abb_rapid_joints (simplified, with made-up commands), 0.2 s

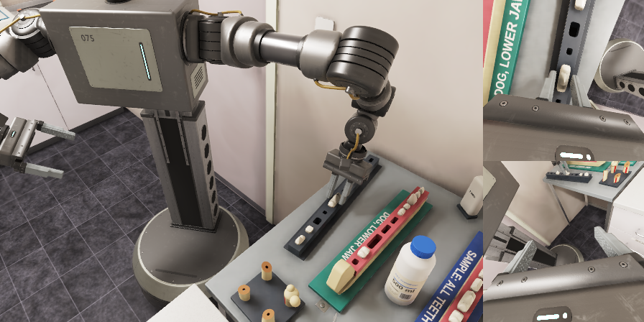R joints 62 41 -50 129 -65 23 -101, 355 -70 252, -31 79 -52, 95 28 -15, 110. L joints 109 52 117 116 66 -2 -104, 199 589 49, 29 -17 -94, -50 -87 0, 28. Torso joints 756. Base. Camera 874 498 764, -72 -18 -66, -20 98 -5
T_ROB_R: MoveAbsJ [61.8,41.5,-50.2,128.7,-65.4,23.3,-100.6], v10, fine, tool0;
T_ROB_R: g_MoveTo 110.0;
T_ROB_L: MoveAbsJ [109.1,52.2,117.0,116.1,66.0,-1.8,-103.9], v10, fine, tool0;
T_ROB_L: g_MoveTo 28.3;
Set_torso [756.0];
Set_base [0.0,0.0,0.0];

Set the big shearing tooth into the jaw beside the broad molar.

T_ROB_L: MoveAbsJ [108.5,52.6,118.2,115.5,65.4,-2.2,-103.8], v30, fine, tool0;
